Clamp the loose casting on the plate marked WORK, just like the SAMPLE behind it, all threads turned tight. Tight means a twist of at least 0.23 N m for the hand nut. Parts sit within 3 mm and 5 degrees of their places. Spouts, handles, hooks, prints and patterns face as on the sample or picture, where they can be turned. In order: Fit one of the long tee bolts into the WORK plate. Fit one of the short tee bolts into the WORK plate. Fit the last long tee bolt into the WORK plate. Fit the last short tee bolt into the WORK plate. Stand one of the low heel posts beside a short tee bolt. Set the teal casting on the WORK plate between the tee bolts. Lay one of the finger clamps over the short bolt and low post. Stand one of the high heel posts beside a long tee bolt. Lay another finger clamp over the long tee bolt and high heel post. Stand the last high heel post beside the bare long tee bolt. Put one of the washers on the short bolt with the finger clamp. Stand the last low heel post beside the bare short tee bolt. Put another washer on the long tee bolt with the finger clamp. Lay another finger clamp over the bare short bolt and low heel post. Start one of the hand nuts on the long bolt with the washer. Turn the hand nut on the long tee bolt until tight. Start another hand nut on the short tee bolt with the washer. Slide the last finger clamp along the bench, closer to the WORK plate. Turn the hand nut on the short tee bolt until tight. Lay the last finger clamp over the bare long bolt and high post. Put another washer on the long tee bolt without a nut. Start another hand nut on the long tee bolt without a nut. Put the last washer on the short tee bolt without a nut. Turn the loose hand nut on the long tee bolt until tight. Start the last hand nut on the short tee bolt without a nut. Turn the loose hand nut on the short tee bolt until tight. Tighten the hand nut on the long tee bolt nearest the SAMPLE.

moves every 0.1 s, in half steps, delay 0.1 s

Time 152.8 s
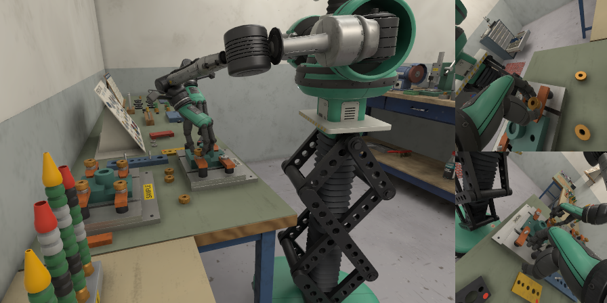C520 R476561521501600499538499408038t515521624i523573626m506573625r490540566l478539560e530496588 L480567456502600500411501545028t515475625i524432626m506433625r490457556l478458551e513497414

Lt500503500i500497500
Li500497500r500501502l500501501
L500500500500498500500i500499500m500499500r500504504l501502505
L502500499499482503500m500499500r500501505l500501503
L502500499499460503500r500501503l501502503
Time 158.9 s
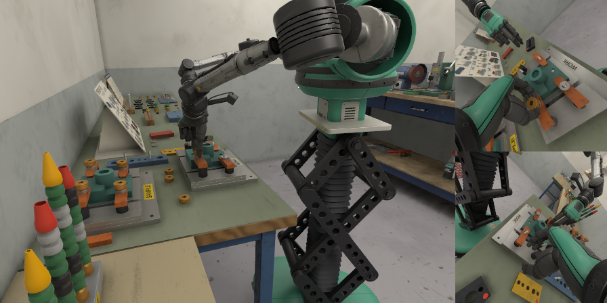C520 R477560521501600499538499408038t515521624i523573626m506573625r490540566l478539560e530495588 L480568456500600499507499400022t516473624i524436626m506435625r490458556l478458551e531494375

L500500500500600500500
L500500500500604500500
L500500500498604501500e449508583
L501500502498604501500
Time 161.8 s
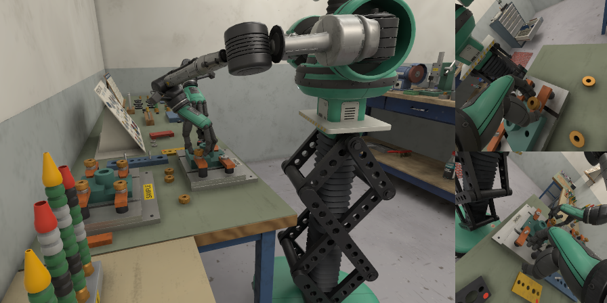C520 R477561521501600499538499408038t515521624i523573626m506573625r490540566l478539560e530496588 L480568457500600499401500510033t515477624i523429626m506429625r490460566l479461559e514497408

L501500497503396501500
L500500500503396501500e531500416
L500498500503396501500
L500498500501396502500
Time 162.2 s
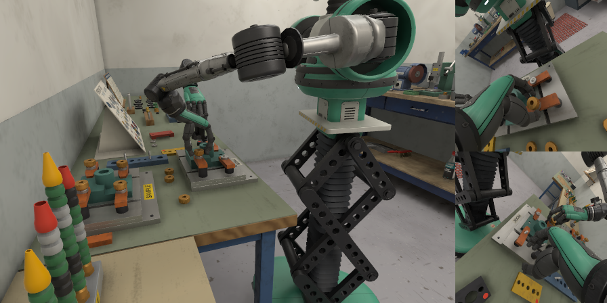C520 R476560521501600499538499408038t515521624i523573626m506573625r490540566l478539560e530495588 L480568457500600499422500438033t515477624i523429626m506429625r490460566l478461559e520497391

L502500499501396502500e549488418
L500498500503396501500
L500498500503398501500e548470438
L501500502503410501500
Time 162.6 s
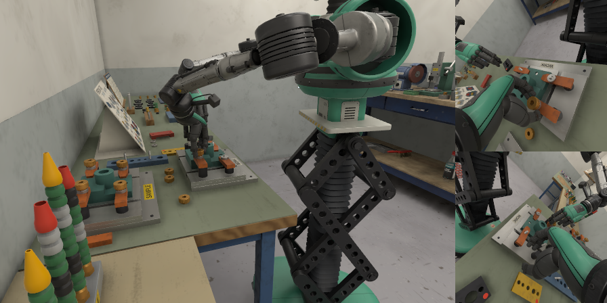C520 R477561521501600499538499408038t515521624i523573626m506573625r490540566l478539560e530495588 L480568457501600499488499401033t515477624i523429626m506429625r490460566l478461559e531493376

L501498502502428503500e523450476
L501498502501438502500
L501498502500442500500
Re500498500 L503500501502444499500e507480496
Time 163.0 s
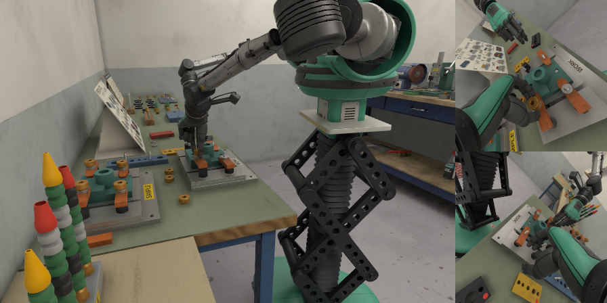C520 R477561521501600499538499408038t515521624i523573626m506573625r490540566l478539560e530496588 L480568457500600499541499409033t515477624i523429626m506429625r490460566l478461559e533483373

L503500501502444499500e514522484
L502500499500442500500
L499500498499434503500
L497498499501420502500
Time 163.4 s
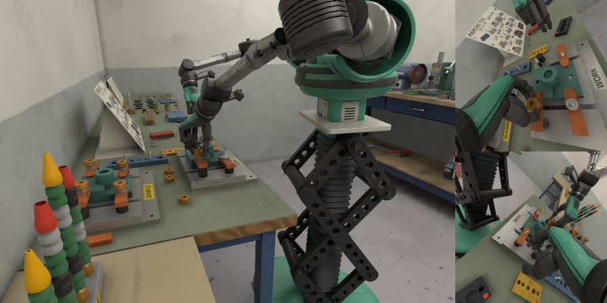C520 R477561521501600499538499408038t515521624i523573626m506573625r490540566l478539560e530495588 L481568457501600499575499434033t515477624i523429626m506429625r490460566l478461559e535488371

L496498500501406502500
L497498499501400502500e461524542
L498500501501396502500
L498500501500396500500
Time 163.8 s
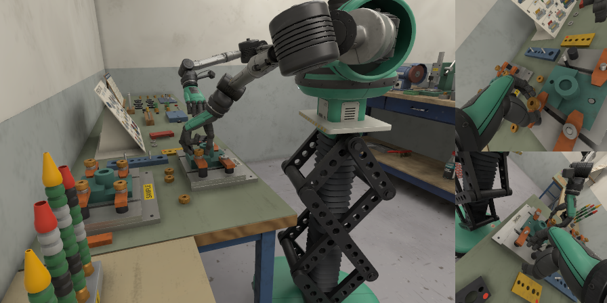C520 R477561521501600499538499408038t515521624i523573626m506573625r490540566l478539560e530495588 L481568456500600500599500488033t515477624i523429626m506429625r490460566l478461559e531493375

L501500502499396498500e448528581
L503500501499396498500
L503500501499404498500e467532574
L503502501499424498500e474512560
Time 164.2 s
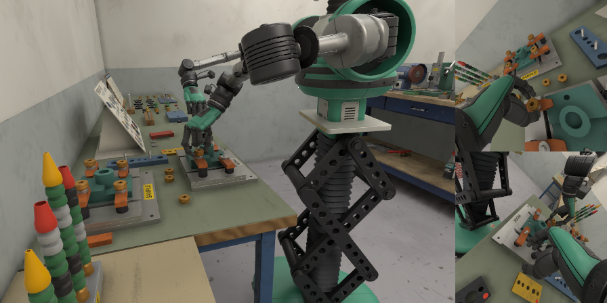C520 R476561521501600499538499408038t515521624i523573626m506573625r490540566l478539560e530495588 L480568456499600501573500568033t515477624i523429626m506429625r490460566l478461559e519501394

L503500501499446498500t500495500i500506500m500504500e481490544
L500500500499470498500m500505500
L500498500499486498500t500495500i500507500m500505500e494488513
Lt500498500i500507500m500505500
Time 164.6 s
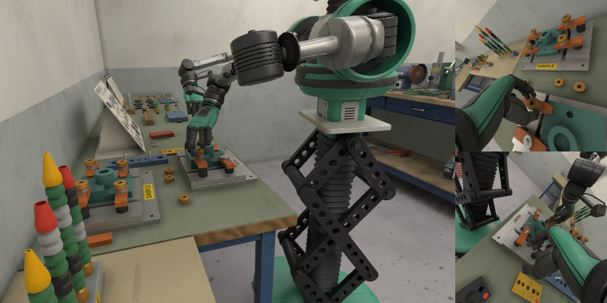C520 R476561521501600499538499408038t515521624i523573626m506573625r490540566l478539560e530495588 L480568457500600500546500589025t515474625i524434626m506433625r490460566l478461559e516500401

Lt500500499i500501499m500502500
Lt500494498i500503498m500501499
Lt501489497i499504498m500502498r500500497l501500498
L500500500500508500500t501486497i499507498m500504498
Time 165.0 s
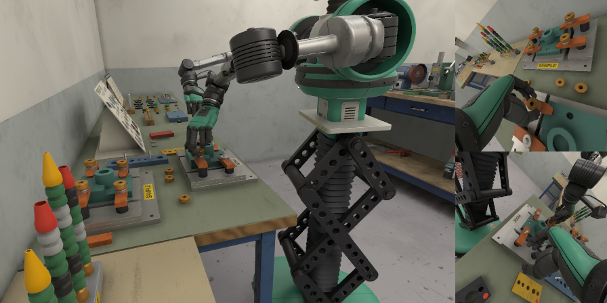C520 R476561521501600499538499408038t515521624i523573626m506573625r490540566l478539560e530495588 L480568456500600500545500589024t515474624i524436625m506435625r490460566l478461559e516499401

L499498498500528500500r500500497l501500497
L497498499500554500500t501489498r500500497
L497498499500580500500l501500498e519466448
L499498498500596500500r500500497l500500498
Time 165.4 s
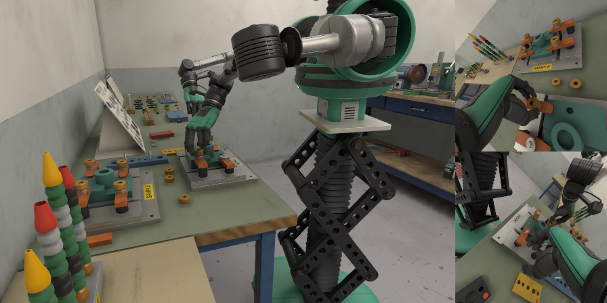C520 R476561521501600499538499408038t515521624i523573626m506573625r490540566l478539560e530495588 L480568457501600500569500573022t515472624i524435625m506435625r490460562l479461556e519495394

L500498500500602500500
L500498500500604500500r500499497l500500498e548474424
L501500502500604500500
L501500502501602502500r500499497l500499498e549474440
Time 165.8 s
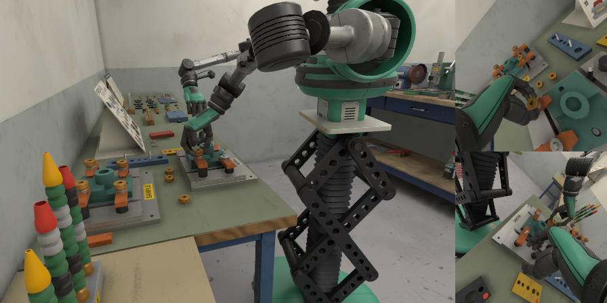C520 R477560521501600499538499408038t515521624i523573626m506573625r490540566l478539560e530495588 L480568457501600499600499505022t516473624i524436625m506435625r490460559l479460554e528489379

L501500502500600500500
L501500502500594500500e524462478
L498500501502574499500r500499499l500499499
L497500499502556499500e498460511
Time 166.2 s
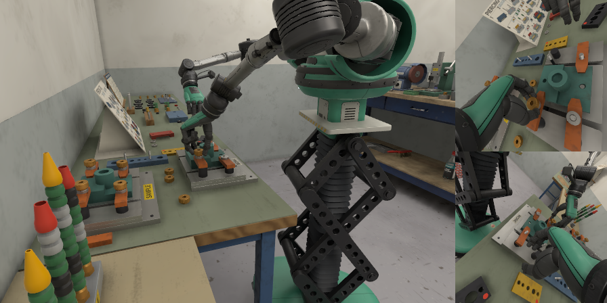C520 R477561521501600499538499408038t515521624i523573626m506573625r490540566l478539560e530496588 L481568457500600498583499444022t516473624i524436625m506435625r490459557l478459552e533484373

L498500501502548499500
L497500499500548500500t500488497r500498499e495488508
L499502498500550500500e500532493
L500500500500554500500e507568481
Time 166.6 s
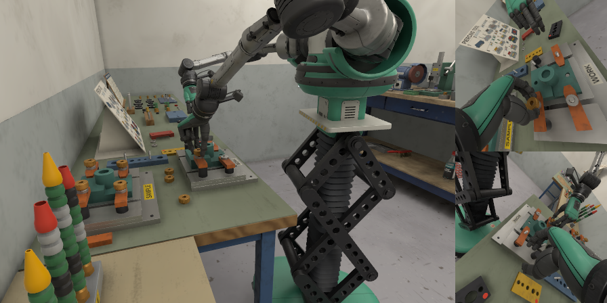C520 R477561521501600499538499408038t515521624i523573626m506573625r490540566l478539560e530496588 L480568457500600499551499414022t516473624i524436625m506435625r490457556l478459551e532480375

L500500500500556500500e504574488
L502500499500560500500e499566498
L502500499500574500500
L503502501500592500500
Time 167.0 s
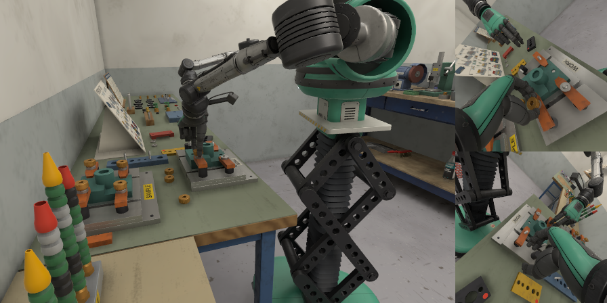C520 R476561521501600499538499408038t515521624i523573626m506573625r490540566l478539560e530495588 L480568457500600499509499400022t516473624i524436625m506435625r490457556l478459551e531494375

L501500502500600500500
L501500502499604498500e447516577
L502500499499606498500
L502500499498606501500e452502588
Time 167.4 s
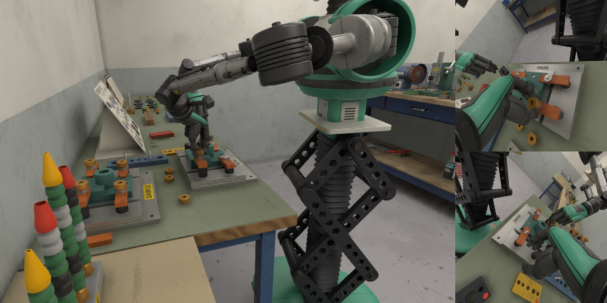C520 R476560521501600499538499408038t515521624i523573626m506573625r490540566l478539560e530495588 L480568457500600500439500421022t516473624i524436625m506435625r490457556l478459551e521499389

L502502499498604501500e459494588
L502500499497600499500
L502500499496576500500e480488561
L499500498496550500500
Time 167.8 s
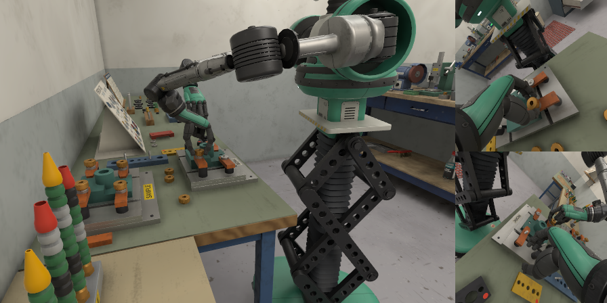C520 R476560521501600499538499408038t515521624i523573626m506573625r490540566l478539560e530495588 L481568457500600501403501475022t516473624i524436625m506435625r490457556l478459551e516498402

L498500497497538502500
L501500497498536501500
L502500499498534501500
L500500500498536501500
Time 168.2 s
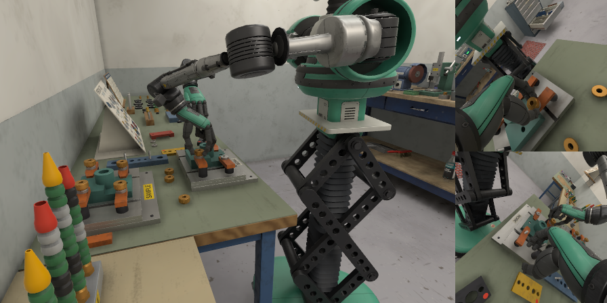C520 R477561521501600499538499408038t515521624i523573626m506573625r490540566l478539560e530495588 L481568456500600500401500511022t516473624i524436625m506435625r490457556l478459551e513497410

L499500498498542501500e494490523
L500500500499546498500t500491498i499505499m500503499
L500500500500534500500t500497500i500502500m500501500
L500500500500518500500t500501500i500499500m500499500
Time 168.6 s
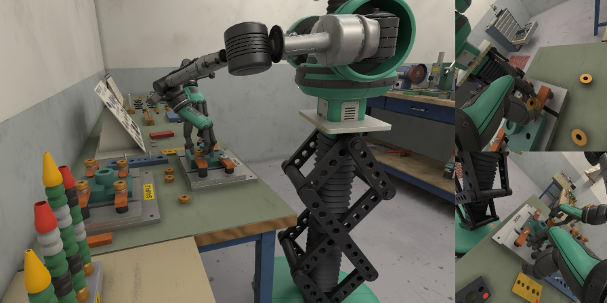C520 R477561521501600499538499408038t515521624i523573626m506573625r490540566l478539560e530495588 L481568456501600500409501541023t516473624i524435625m506435625r490457556l478459551e513495414

Lt500501500i500499500m500499500
Lt500502500i500498500m500498500
Lt500502500i500498500m500497500
Lt500503500i500497500m500496500
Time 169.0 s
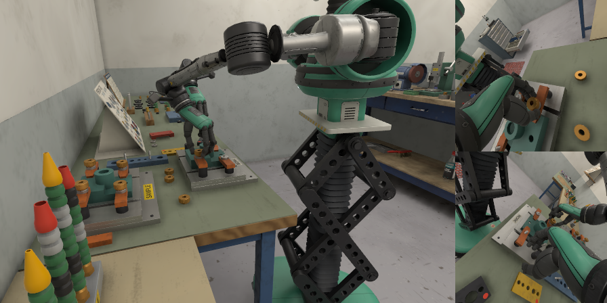C520 R476561521501600499538499408038t515521624i523573626m506573625r490540566l478539560e530495588 L480569456501600500411501545028t516475625i524433626m506432625r490457556l478459551e513495414

Li500496500m500498500r500501502l500500501
Lt499501500m500499500r500504504l500501504
L500498500498492501500i499498500m500499500r500501505l500501503
L500498500498472501500r500501503l501502505
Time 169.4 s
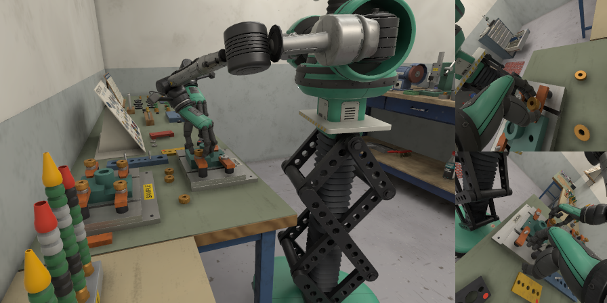C520 R477561521501600499538499408038t515521624i523573626m506573625r490540566l478539560e530495588 L480568456500600499410501543033t515477625i524429626m506430625r490459559l478460554e513496414

L500500500500448500500r499499504l501500503e504504481
L502500499503422501500l500500503
L502500499501404502500r500499503l500500502
L502500499502396499500r500500502l501501502e519506430
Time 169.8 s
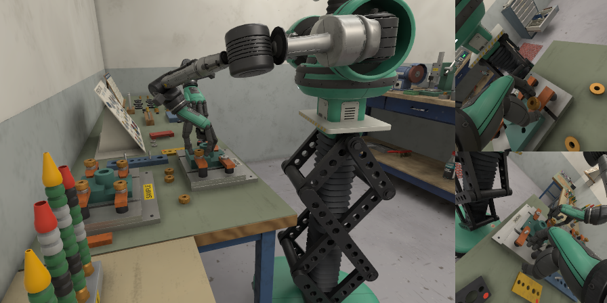C520 R476561521501600499538499408038t515521624i523573626m506573625r490540566l478539560e530495588 L480568457500600499400500500033t515477625i523429626m506429625r490459563l478460558e514497410

L500500500503396501500l501500501
L500498500501396502500r500501501l501500501
L502498499503396501500r500501501e542496411
L500498500503396501500
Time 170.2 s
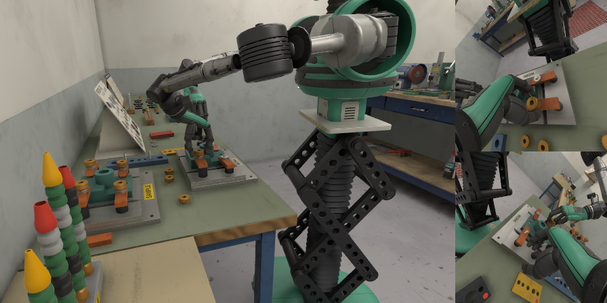C520 R477561521501600499538499408038t515521624i523573626m506573625r490540566l478539560e530495588 L480569457500600499436499423033t515477625i523429626m506429625r490459565l479461560e522497388

L500500500501396502500e552482421
L500498500501396502500r500500501
L503498501503404501500e543466448
L503498501504420502500e526452471
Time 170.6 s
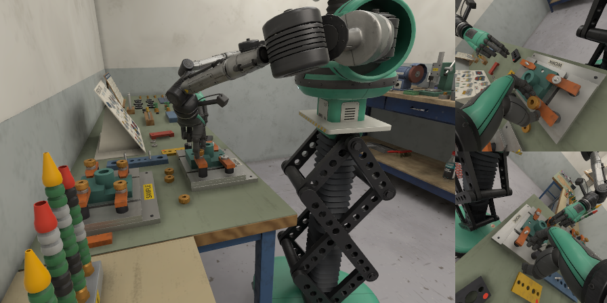C520 R477561521501600499538499408038t515521624i523573626m506573625r490540566l478539560e530495588 L480569456501600499507499400033t515477625i523429626m506429625r490460566l479461560e532492374

L501498502501434502500
L501500502500440500500
L501498502501444502500e508472497
Re499498498 L503500501501444502500e510504489
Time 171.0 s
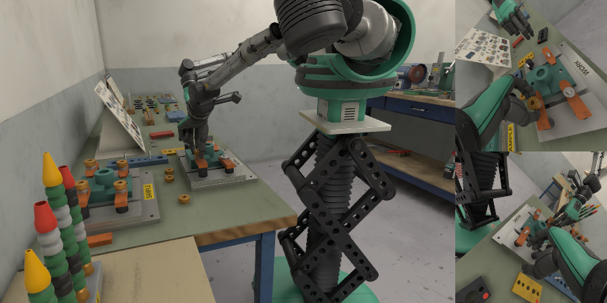C520 R476561521501600499538499408038t515521624i523573626m506573625r490540566l478539560e530495588 L480569457500600499551499414033t515477625i523429626m506429625r490460566l479461560e534483373

L502500499500444500500e512532485
L499500498500440500500
L497498499501424502500
L498498501501410502500e482532516
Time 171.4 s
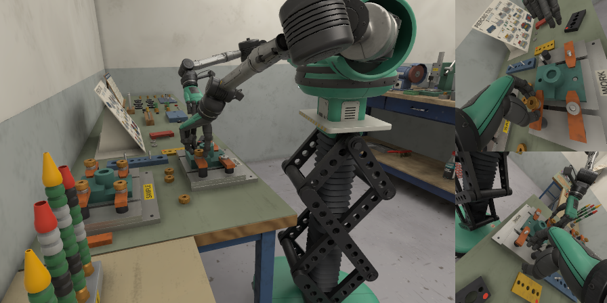C520 R477561521501600499538499408038t515521624i523573626m506573625r490540566l478539560e530495588 L481569456501600499585499447033t515477625i523429626m506429625r490460566l479461560e535490371

L498498501501402502500
L498500501501398502500e452522555
L498500501500396500500
L498500501500396500500
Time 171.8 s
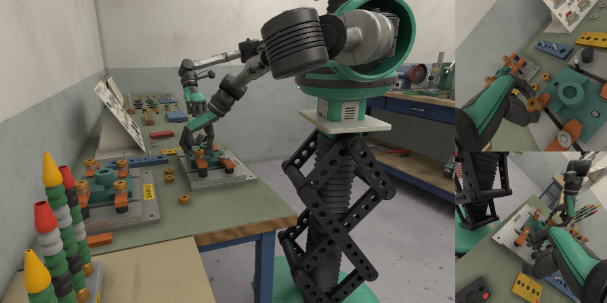C520 R477560521501600499538499408038t515521624i523573626m506573625r490540566l478539560e530495588 L480569456500600501598500519033t515477625i523429626m506429625r490460566l479461560e526496381

L500500500499396498500e452530581
L502500499499398498500
L503500501497414499500e471520566
L504500502499438498500t500497500i500503500m500502501e479500552
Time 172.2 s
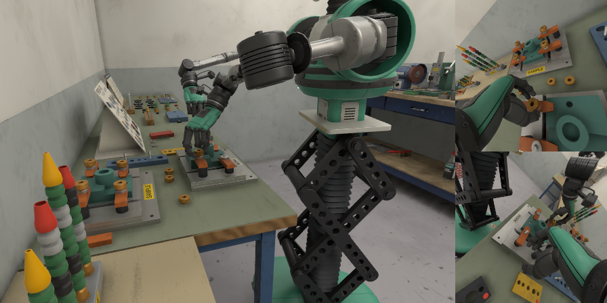C520 R476561521501600499538499408038t515521624i523573626m506573625r490540566l478539560e530495588 L480569456500600500561500580033t515477625i523429626m506429625r490460566l479461560e518502396

L503500501499462498500t500494500i500506500m500505500e486488533
L502500499499480498500t500494500i500506500m500505500e490484521
Lt500499500i500506500m500506500
Li500501500m500505500
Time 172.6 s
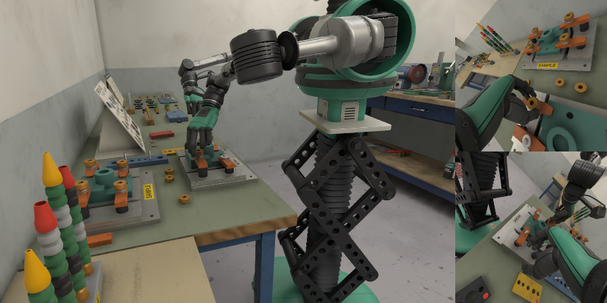C520 R477561521501600499538499408038t515521624i523573626m506573625r490540566l478539560e530495588 L480569456500600500544500590025t515474625i524434626m506434626r490460566l479461560e516499401

L500500500500500500500t500497499i500503499m500501499
Lt501490498i500504499m500501499r500500499l500500499
Lt501488497i500505498m500502498r500500497l500500497
hold
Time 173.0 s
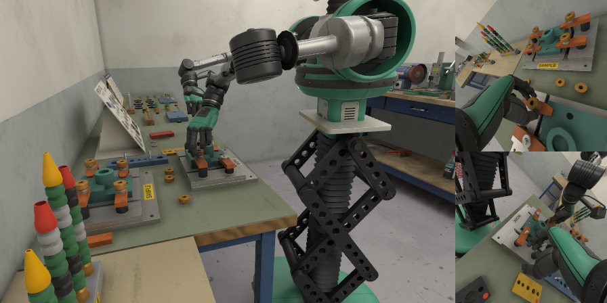C520 R477561521501600499538499408038t515521624i523573626m506573625r490540566l478539560e530495588 L480569456500600500544500590023t515473625i524435626m506435625r490460566l479461559e516499401

L500498500500506500500m500504499r500500497l501500497
L499498498500524500500i499506499r500500497l501499498
L496498498500550500500m500504499l501499498
L497498499500578500500r500500497l500500498e519468448
